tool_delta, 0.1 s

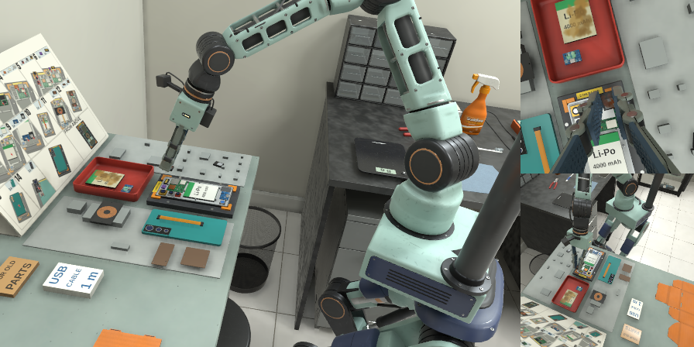R -151 550 862, -33 94 4, 12 0 99, 17. Base. Camera 1444, 6 55 83, 99 -11 0

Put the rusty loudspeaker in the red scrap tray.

R541501526499501501494 B500500500
